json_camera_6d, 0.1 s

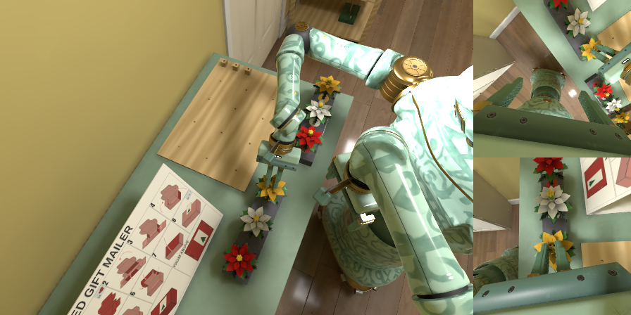R 103 73 869, -12 82 55, -96 -24 15, 13. L 227 91 645, 4 45 89, -24 -86 45, 110. Base. Camera 1696, -4 -45 -89
{"right": {"position": [0.103, 0.073, 0.869], "rotation": [-0.259, 0.514, -0.818, -0.959, -0.239, 0.153], "gripper": 0.013}, "left": {"position": [0.227, 0.091, 0.645], "rotation": [-0.970, 0.230, -0.074, -0.238, -0.862, 0.447], "gripper": 0.110}, "base": [0.000, 0.000, 0.000]}

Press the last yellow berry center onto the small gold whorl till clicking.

{"right": {"position": [0.104, 0.071, 0.869], "rotation": [-0.263, 0.523, -0.810, -0.958, -0.237, 0.159], "gripper": 0.007}, "left": {"position": [0.226, 0.091, 0.645], "rotation": [-0.970, 0.230, -0.074, -0.238, -0.862, 0.447], "gripper": 0.110}, "base": [0.000, 0.000, 0.000]}
